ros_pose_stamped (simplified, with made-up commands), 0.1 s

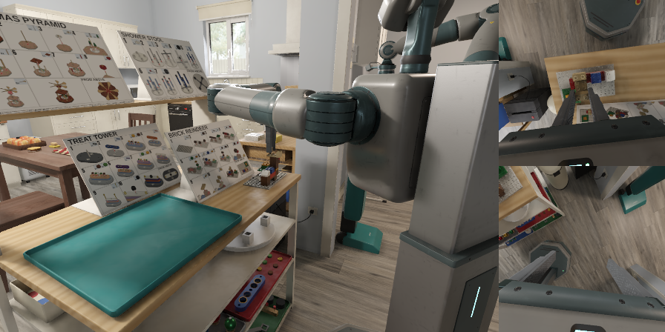R 460 -389 305, 0 0 -100, 0 -100 0, 128. L 668 51 148, 0 0 -100, -60 80 0, 31. Base. Camera -431 671 458, 87 -40 -30, -42 -91 -1
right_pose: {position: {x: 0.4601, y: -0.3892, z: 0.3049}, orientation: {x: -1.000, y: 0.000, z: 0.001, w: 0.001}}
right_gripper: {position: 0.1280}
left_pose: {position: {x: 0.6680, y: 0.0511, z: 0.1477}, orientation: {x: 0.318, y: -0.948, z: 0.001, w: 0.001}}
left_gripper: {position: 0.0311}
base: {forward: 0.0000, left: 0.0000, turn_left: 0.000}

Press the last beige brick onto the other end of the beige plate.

right_pose: {position: {x: 0.4603, y: -0.3897, z: 0.3046}, orientation: {x: -1.000, y: 0.000, z: 0.001, w: 0.000}}
left_pose: {position: {x: 0.6681, y: 0.0508, z: 0.1478}, orientation: {x: 0.318, y: -0.948, z: 0.001, w: 0.000}}
left_gripper: {position: 0.0209}
base: {forward: -0.0001, left: 0.0001, turn_left: 0.000}
